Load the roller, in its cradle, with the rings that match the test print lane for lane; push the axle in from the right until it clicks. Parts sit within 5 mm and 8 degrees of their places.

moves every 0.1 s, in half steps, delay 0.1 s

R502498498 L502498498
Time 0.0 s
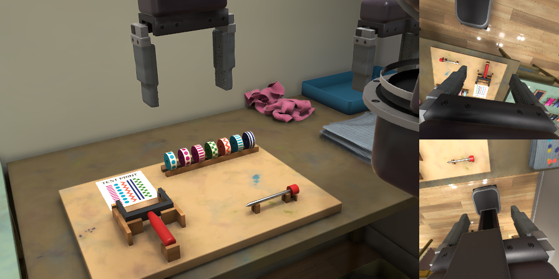C525 R568560416501600500586500551094e592440397 L492549380500600500414500449094e520435349

B503498500
B512493500
B525487500
B536481500
B545476500
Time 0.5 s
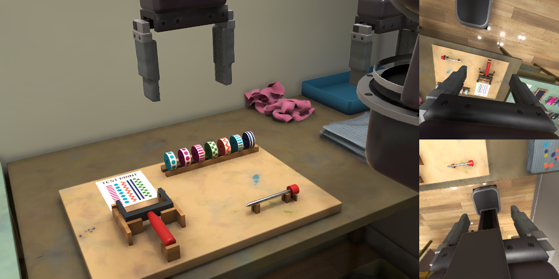C525 R568559422501600500586499551094e592440403 L492548387500600500414500449094e520435355

B551473500
B554471500
B554471500
B551473500
B545476500
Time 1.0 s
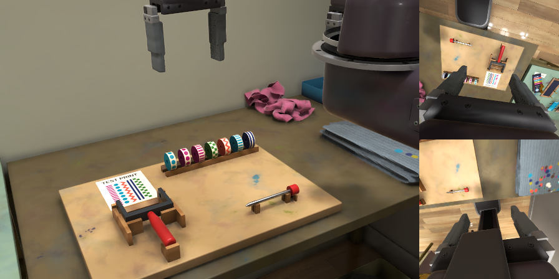C525 R567560456501600499586500551094e591440433 L490549421500600499414500449094e518435385

B536480500
B526486500
B514493500
hold
hold
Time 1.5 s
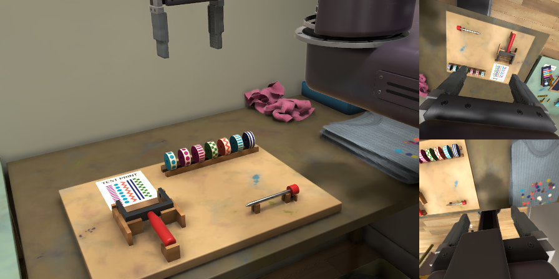C525 R566560473500600499586500551094e590439453 L490549438500600499414499449094e518435405

R499498494
hold
hold
hold
hold
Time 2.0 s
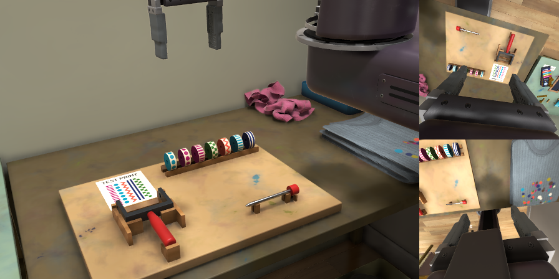C525 R566560472501600499586500551094e590440453 L489549437500600500414500449094e518435405

hold
hold
hold
L501508508500506500478
L502520516500514500500
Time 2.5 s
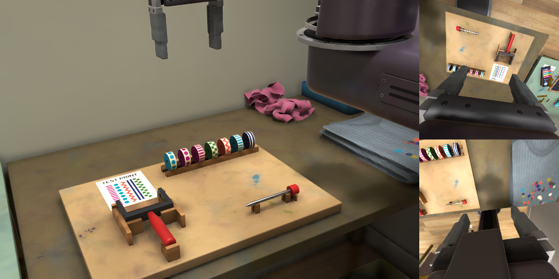C525 R566560472501600500586500551094e590440453 L489549436500600500414500450094e518435405

L502534525500524500500
L501542533500532500500
L503548537500536500500
L503550537502536500500
L503550537502536500500
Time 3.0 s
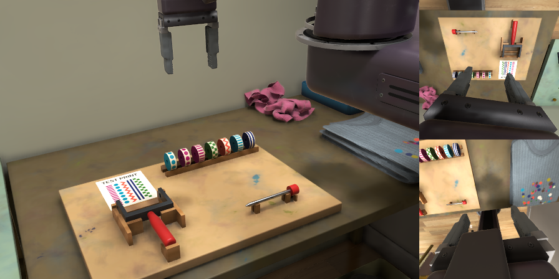C525 R566560472501600500586500551094e590440453 L489560445500600499403500474072e513442414

L501548536502536502500
L502550539502536502500
L502550539502536500500
L502550539502538500500
L500548538502536500500
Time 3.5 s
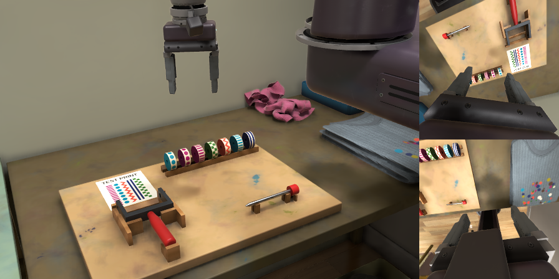C525 R566560472501600500586500551094e590440453 L489574455500600499400500508072e509454426

L500548538502536500500
L502548539502536500500
L503550537502536500500
L503550537502536500500
L500550538502536500500
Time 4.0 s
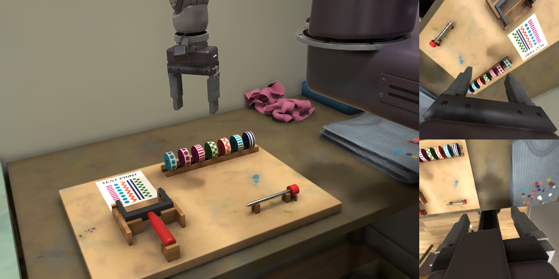C525 R566560472501600500586500551094e590440453 L490589466500600499409501541072e507468436

L500550538502536500500
L502548539502536502500
L502548539502536502500
L500550538502536500500
L500550538502536500500
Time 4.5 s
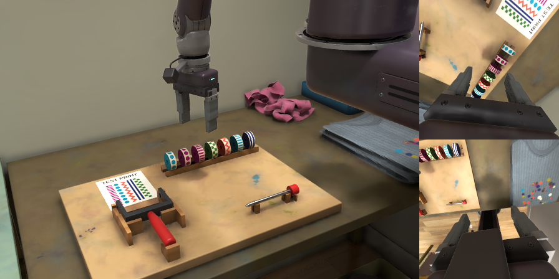C525 R566560472501600500586500551094e590440453 L490603476500600499427501569072e507483444

L503546537502536500500
L503542533502532500500
L500532526502524500500
L502520516502516500500
L501508508502508500500
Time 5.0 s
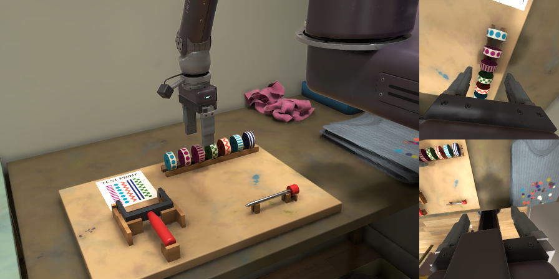C525 R566560472501600500586500551094e590440453 L490614485500600499449501586072e508499448

hold
hold
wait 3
L502496498
hold
hold
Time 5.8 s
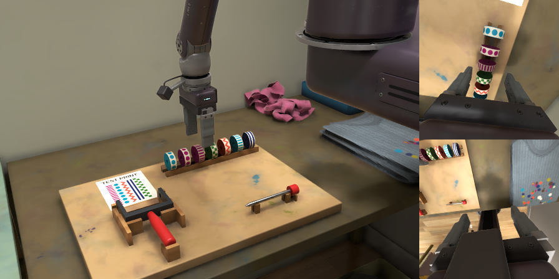C525 R566560472501600500586500551094e590440453 L490615486500600500451500587072e508501448

hold
L503504494
L503512490
L503524490
L503532492
L503534492
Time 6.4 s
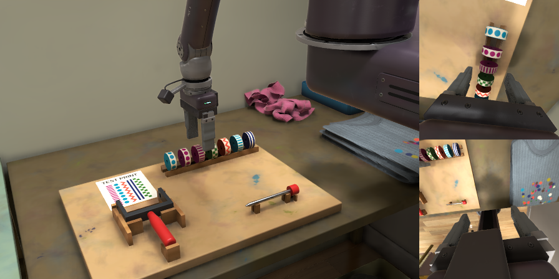C525 R566560472501600500586500551094e590440453 L490618484500600500451500587072e508503448

L501528496
L500518498
L502510498
hold
L502500498
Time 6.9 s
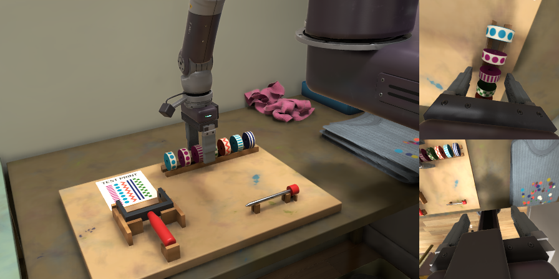C525 R566560472501600500586500551094e590440453 L490625484500600500451500587072e508509448

L500498498500500502460
L500498498500500502460
L502498500500500500460
L502498498500500500460
L500496498500500500490
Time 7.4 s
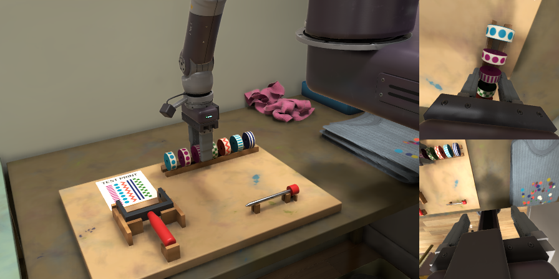C525 R566560472501600500586500551094e590440453 L490625484500600500451500587042e508509448

L500488498500500500490
L500474498500500500490
L502452498
L497434491
L481438465
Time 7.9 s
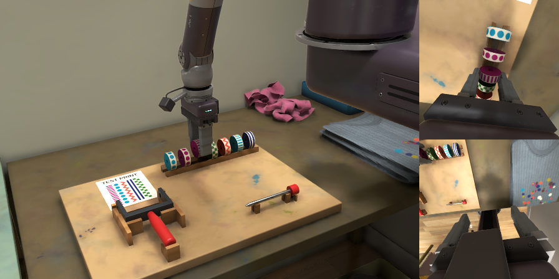C525 R566560472501600499586500551094e590440453 L490619484500600500451500587042e508504448

L463452438
L451474420500502500500
L445494411
L443504409
L443504409
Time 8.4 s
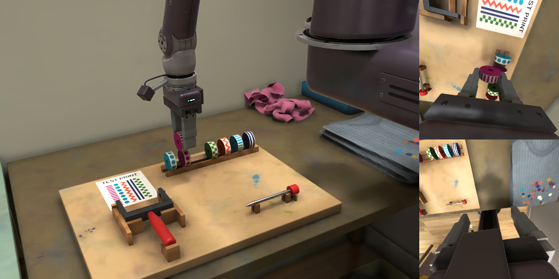C525 R566560472501600499586500551094e590440453 L480610468500600501452499588042e499490440

L443504409498502500500
L445504409
L446504411500502502500
L448502417
L456502427
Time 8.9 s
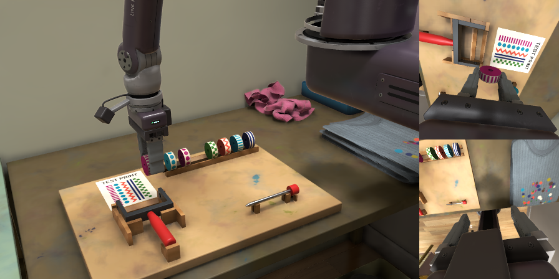C525 R566560472501600499586500551094e590440453 L465611444500600501453500588042e485488426

L464502440
L476502460
L485500476
L496498487
hold
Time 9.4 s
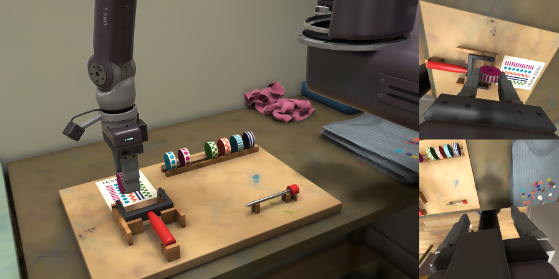C525 R566560472501600500586500551094e590440453 L456612430500600500453500588042e478489417

hold
L502498500500502500500
hold
hold
L504500501
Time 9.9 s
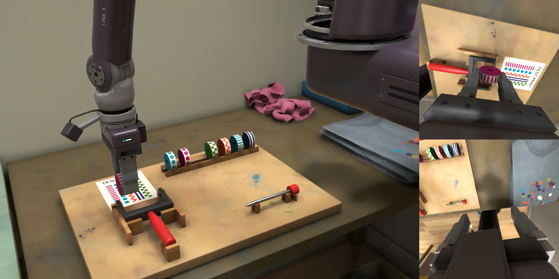C525 R566560472501600500586500551094e590440453 L456612430500600500454500589042e478489417

L506502503500500502500
L506508501
L504514501
L502528500
L502540500
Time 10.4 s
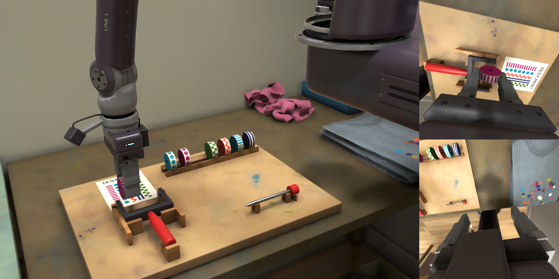C525 R566560472501600500586500551094e590440453 L457615430499600500454500589042e478491417

L500540498
L498530498
L498520498
L498510498500500500512
L500502498
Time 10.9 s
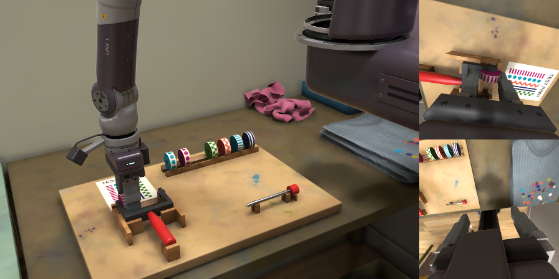C525 R566560472501600500586500551094e590440453 L456624430500600500454500589044e477500418

L502500498500500502500
hold
L502496500
L502484498
L502468500
